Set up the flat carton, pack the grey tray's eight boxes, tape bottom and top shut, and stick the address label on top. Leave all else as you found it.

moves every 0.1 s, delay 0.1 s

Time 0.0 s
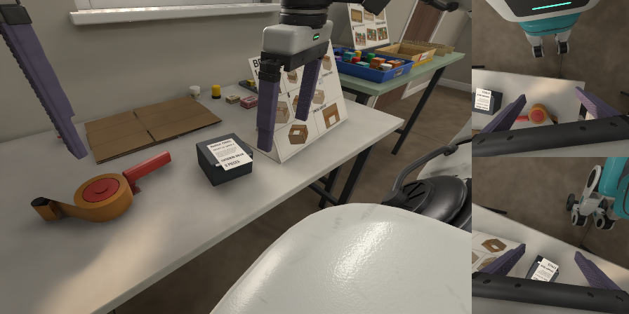C538 R524551333500600500436500423128e594503314 L448532278500600500436500423128e426479207 E449538

hold
R500498500 L500498500
R500494500e500494500 L500494500e500494500
R500488500e500487500 L500488500e500487500
R500482500e500482500 L500482500e500482500
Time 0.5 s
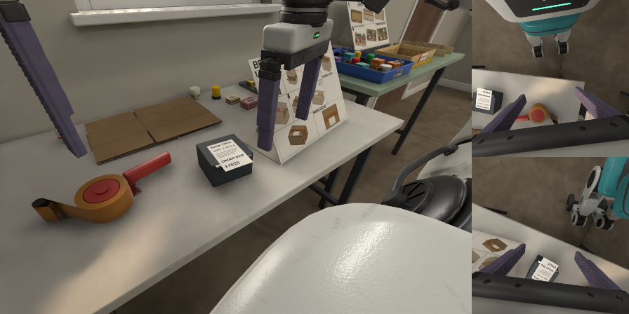C538 R524551333500600500436500423128e594504314 L448532278500600500436500423128e426480207 E449538

R500478500e500479500 L500478500e501480500
R500475500e499477499 L500475500e501479500
R500476500e499477499 L500476500e501479500
R500479500e500479500 L500479500e500480500
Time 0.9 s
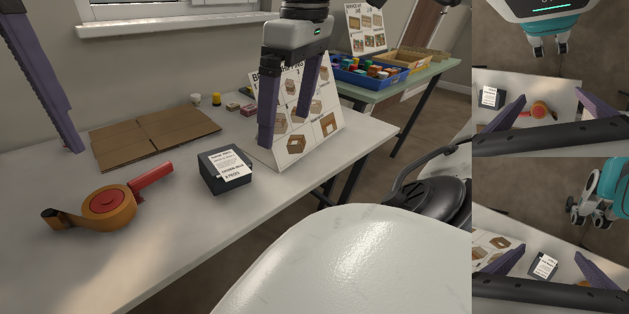C538 R524549333500600500436500423128e593503314 L448530278500600500436500423128e427480207 E449538

R500480500e500480500 L500480500e500480500
R500482500e500481501 L500481500e499480500
R500479500e500480500 L500479500e500479500
R500480500e500480500 L500480500e500480500
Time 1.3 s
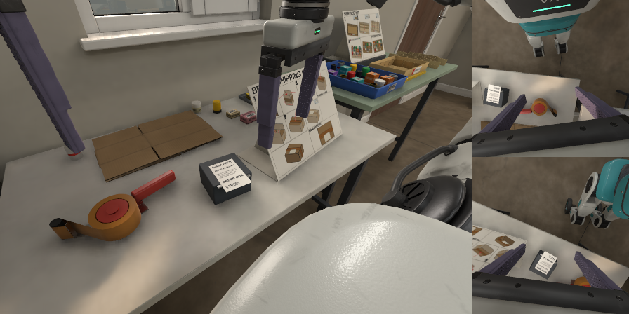C538 R524550333500600500436500423128e593502314 L448530278500600500436500423128e427479207 E449538

R500481500e500480500 L500481500e500480500
R500481500e500480500 L500481500e500480500
R500480500e500480500 L500481500e500480500
R500480500e500480500 L500480500e500480500
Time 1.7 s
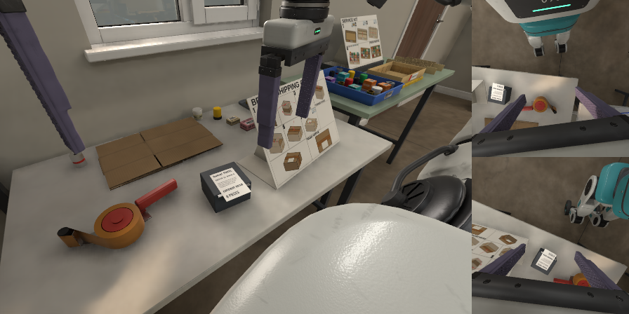C538 R524550333500600500436500423128e593502314 L448530278500600500436500423128e427479207 E449538

R500480500e500480501 L500480500e500480500
R500480500e500480500 L500480500e500480500
R500481500e500481500 L500481500e499480500
R500484500e501482501 L500484500e498480500
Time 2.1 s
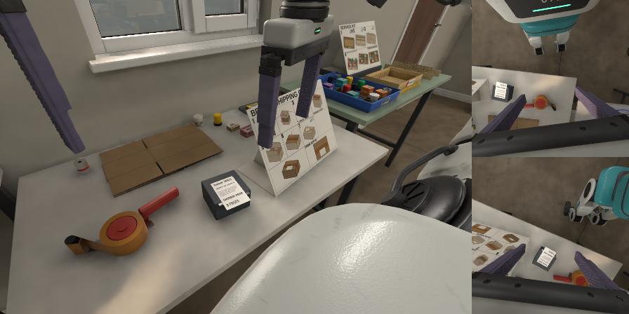C538 R524550333500600500436500423128e593504314 L448531278500600500436500423128e427480207 E449538

R500489500e501486502 L500489500e498483500
R500494500 L500494500e499491500
hold
hold
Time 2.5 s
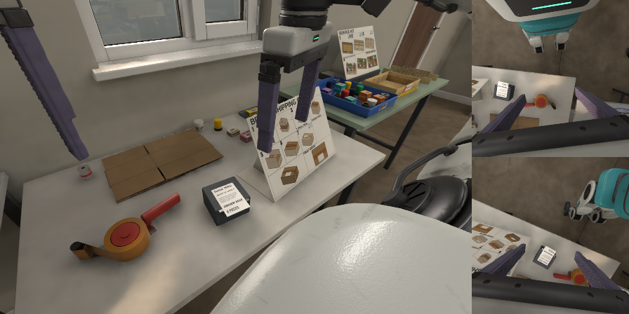C538 R524552333500600500436500423128e594504314 L448532278500600500436500423128e426479207 E449538

E504500
E522502
E553505
E587509
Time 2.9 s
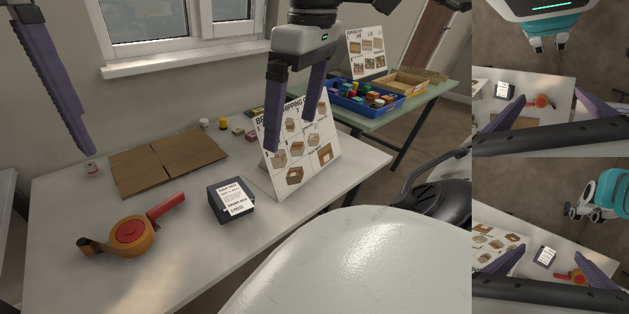C539 R538551329500600500427500432128e605503301 L455532284500600500427500432128e425479217 E457539

E614512
E628513
E627513
E611511
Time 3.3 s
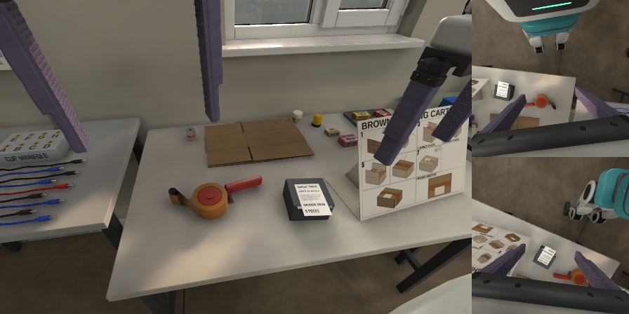C542 R582550301500600500404500473128e629502246 L488531299500600500404500473128e430478253 E484541

E581508
hold
hold
hold
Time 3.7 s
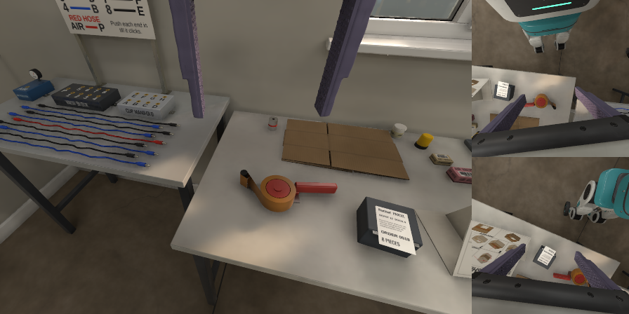C543 R600549276500600500400500500128e630501210 L509530299500600500400500500128e441477271 E500543

hold
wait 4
R498501501500500501500
R494502501501501503500
R489504502501502506500e501503498
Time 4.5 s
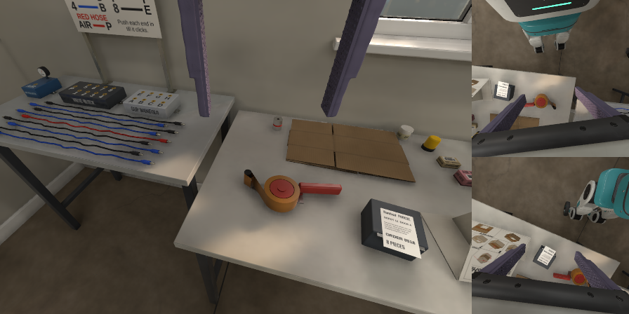C543 R599549276499600500400499501128e630502209 L509530299500600500400500500128e441477272 E500543

R484505503501502509500e501503497
R479505504502503511500e502505496
R474504505503504514500e503508496
R469503506502505517500e504510496
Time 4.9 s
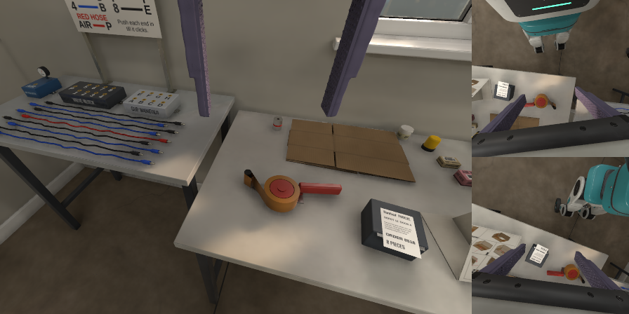C543 R590552277482598504402481505128e631504208 L509530299500600500400500501128e441477272 E500543

R465501508502506520500e504511496
R461497509502508523500e504513495
R457491511501509526500e505514494
R454485512500511528500e504514497 L500500500
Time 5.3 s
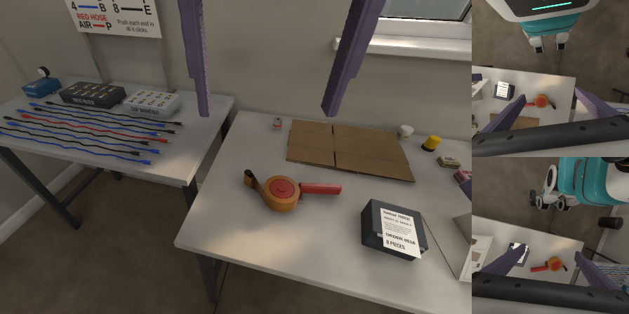C543 R573550281450586510415449515128e632509206 L509530299500600500400500500128e441477272 E500543

R453478515499512531500e505516497
R454469518498514534500e505519498
R458460522496515535500
R465454525494516536500
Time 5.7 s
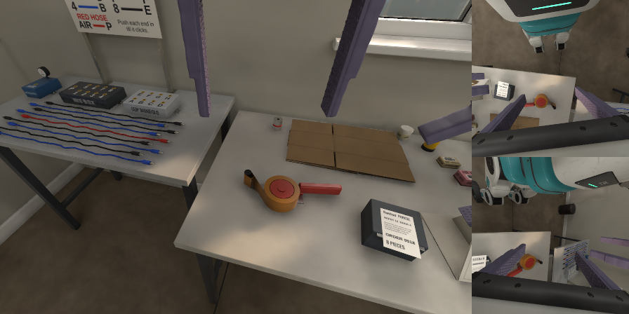C543 R553537289418554522454417532128e635517206 L509530299500600500400500500128e441477272 E500543

R474449529493517537500e504516501
R484447533491518538500e504517503
R494448536488519538500e503515504
R504454539485519536500e503513504
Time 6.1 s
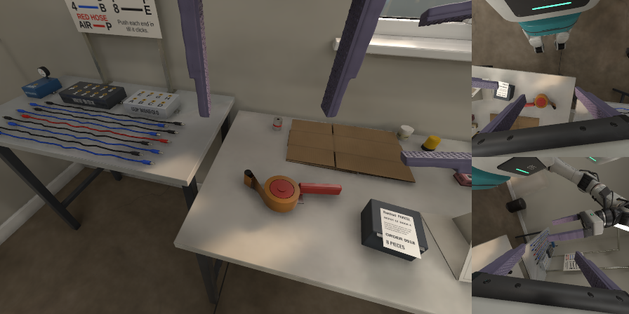C543 R545515303409508542515414549128e636523208 L509530299500600500400500500128e441477272 E500543

R513462542483519535500e503513507
R521473544481519534500
R526486544478519532500
R529502543474519530500
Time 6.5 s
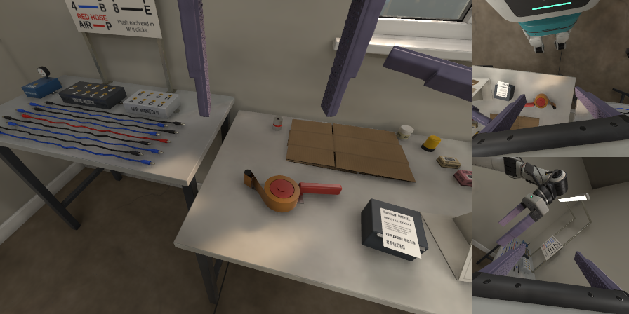C543 R552503320425483564561446557128e637528211 L509530299500600500400500500128e441477272 E500543

R528517539471518528500
R526532534469518525500
R522545528468517522500e502507513
R517557520466515519500e502507514
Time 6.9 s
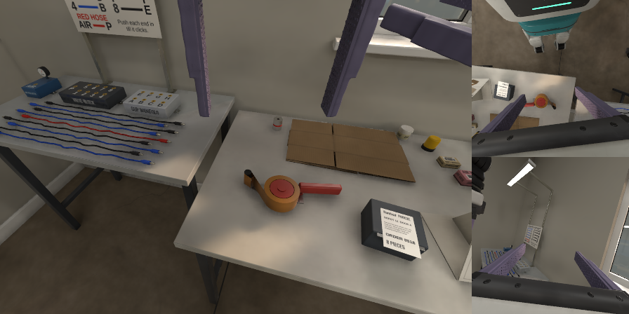C543 R564513336452492587588502548128e638531216 L509530299500600500400500500128e441477272 E500543

R512564510465514515500e500505515
R507568500465512511500e500504517
R503568492465510507500e499504520
R500564486465508503500e498502523
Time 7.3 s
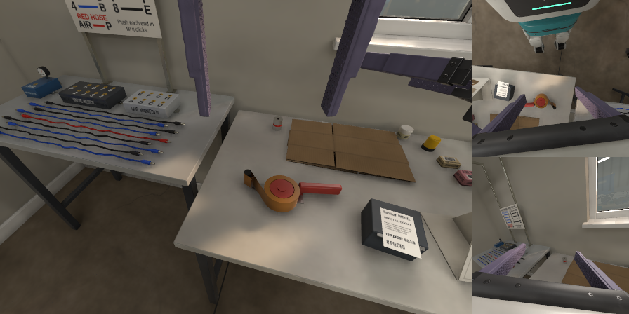C543 R568545338469537588590542514128e638533223 L509530299500600500400500500128e441477272 E500543

R498557480467506500500e497498526 Le499499501
R497547477469503496500e496494528 Le499502501
R497536475471500493500e494491530
R498525474473497491500e491486532
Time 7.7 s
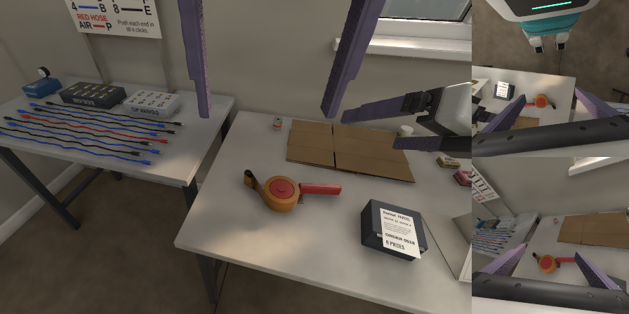C543 R567566328475574563591539490128e636531235 L509530299500600500400500500128e441477272 E500543

R499514475475495490500e491481530
R501505477478493490500e489480528
R502499478481493490500e489480524
R503494478483493490500e489479520
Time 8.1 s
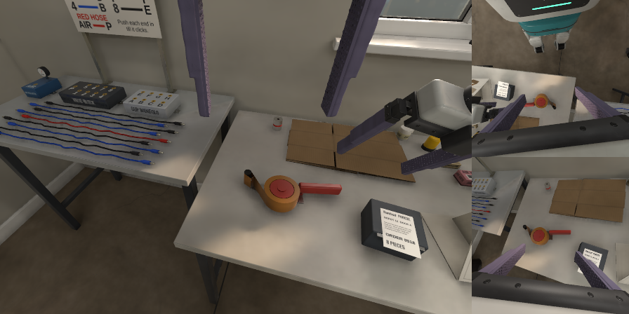C543 R567570319482592535596523488128e632523246 L509530299500600500400500500128e441477272 E500543

R504490479485493491500e489479516
R504488481487494492500e489481514
R504487483489495493500e490482511
R504488485490496494500e491483508
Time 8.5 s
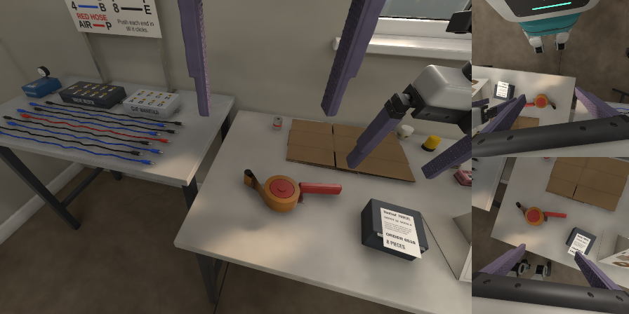C543 R569565309494599512600507495128e627515252 L509530299500600500400500501128e441477272 E500543

R504489487492496495500e492486506
R503490490494497496500e494489504
R502493492495498497500e495491503
R502495495
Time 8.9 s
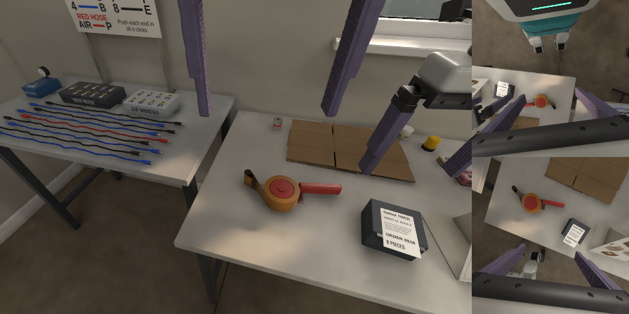C543 R570561305499600502600501499128e625509254 L509530299500600500400500500128e441477272 E500543

R501498498498499499500
hold
R500500500500500500500
R500500500
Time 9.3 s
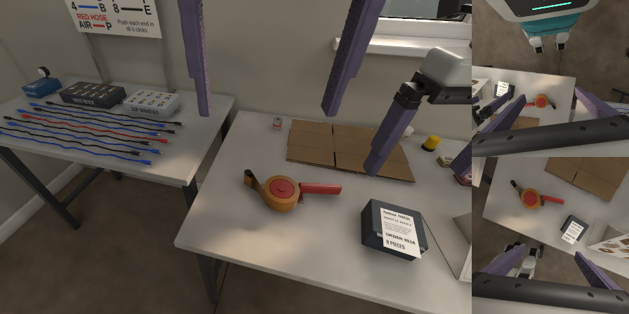C543 R570560304500600500600500500128e624509254 L509530299500600500400500500128e441477272 E500543

hold
B499500496
B496500486
B492500473
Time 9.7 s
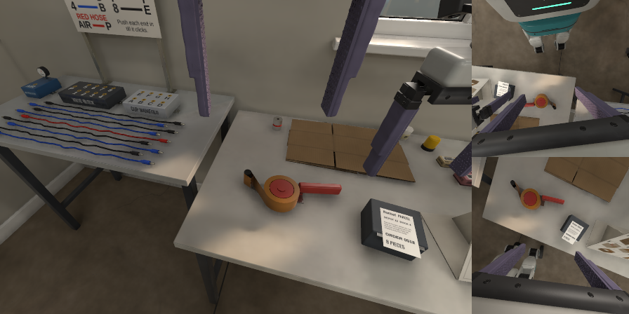C543 R570560304500600500600500500128e625509253 L509530299500600500400500500128e442477272 E500543

B488500460
R502500499 B485501448
R501500499 L501500499 B482501439
B480501432
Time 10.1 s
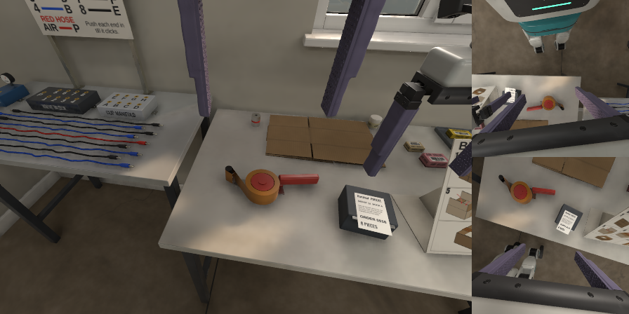C543 R571560304500600500600500500128e626509250 L509530299500600500400500500128e443477272 E500543

B479501428
R501500499 L501500500 B479502426
B479502428
B480502432
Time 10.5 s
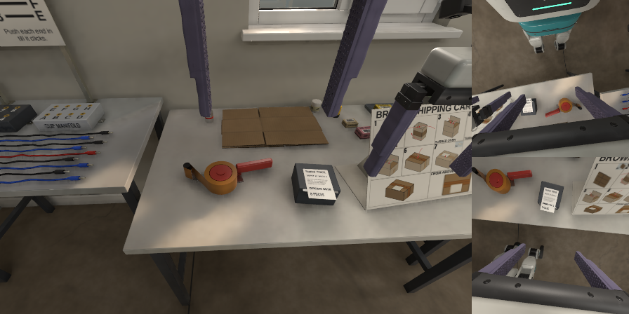C543 R571560304500600500600500500128e626509249 L510530299500600500400500500128e443477272 E500543

B483501438
L499500500 B485501446
R499500501 B488500457
B491500470
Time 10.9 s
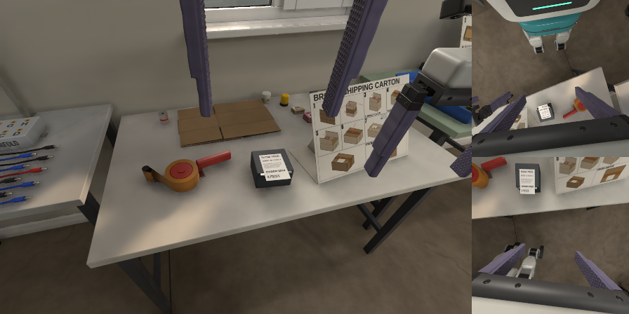C543 R571560304500600500600500500128e625509254 L509530299500600500400500500128e441477272 E500543

R499500501 B495500484
R498500502 L498500501 B501500493
B512500492
B526500484
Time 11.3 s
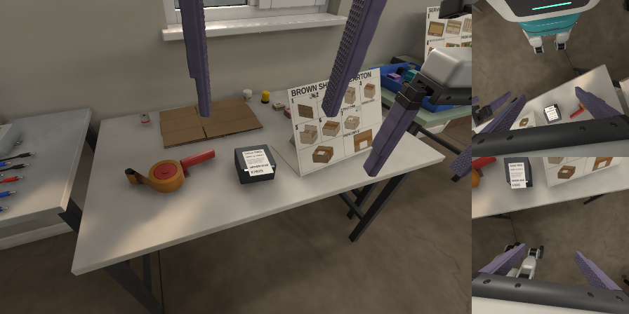C543 R570559304500600500600500500128e625509255 L509530299500600500400500500128e441477273 E500543

B538499474
R502502502 B548498466
B556498461
B560498459
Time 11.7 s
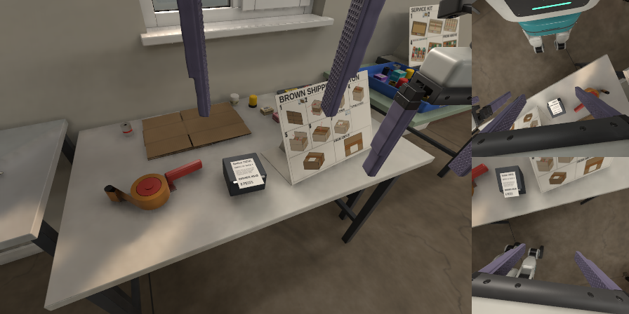C543 R570560304500600500600500500128e625509255 L509530299500600500400500500128e441477272 E500543

L501501501 B560498458
B557498460
B551498464
L500499499 B542498470
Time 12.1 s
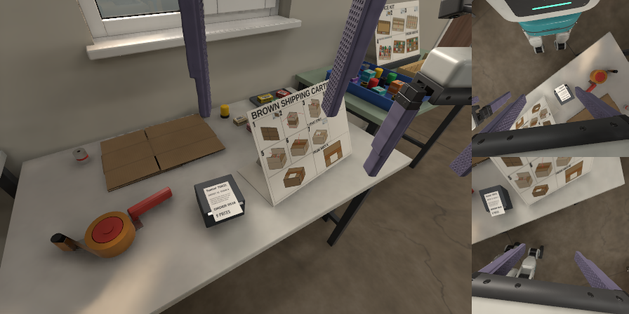C543 R570560304500600500600500500128e625509255 L509530299500600500400500500128e442477275 E500543

B531499478
B518500488
R499499499 L499499498 B506500498
B502500510
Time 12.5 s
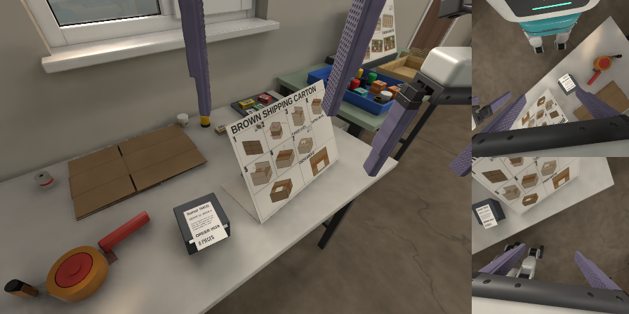C543 R570560304500600500600500500128e624509254 L509530299500600500400500500128e441477272 E500543

B506500524
R499500501 B512501537
L498501503 B516501549
B519501559
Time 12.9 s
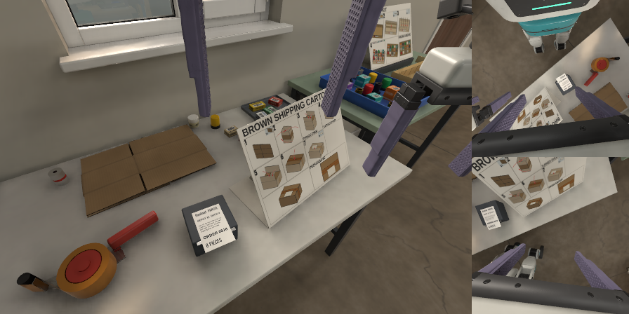C543 R570560304500600500600500500128e623509258 L509530299500600500400500500128e439477272 E500543

R499500500 B521501566
R499500501 B522501571
B523501573
B523502573
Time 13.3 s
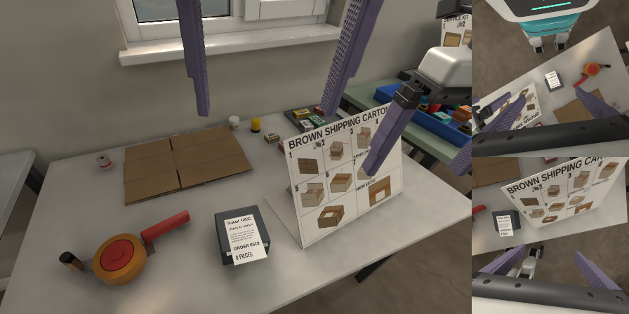C543 R570560304500600500600500500128e623509260 L509530299500600500400500500128e439477271 E500543

B522502570
B520501564
B517501555
R501500499 B513501545
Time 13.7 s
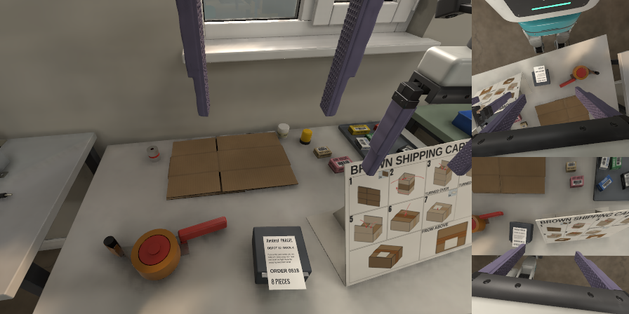C543 R570560304500600500600500500128e623509258 L509530299500600500400500500128e439477271 E500543

B510500533
B506500519
R502500499
L502500499
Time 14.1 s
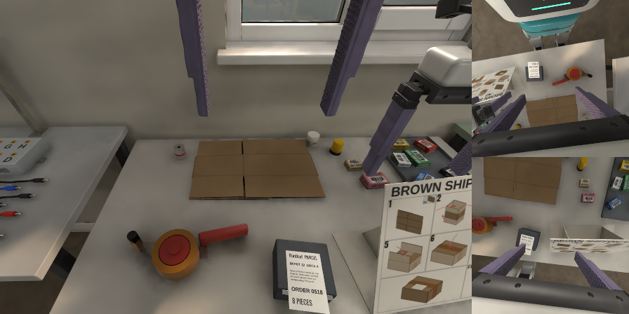C543 R570560304500600500600500500128e624509254 L509530299500600500400500500128e441477272 E500543

hold
hold
hold
L491504509502497502496
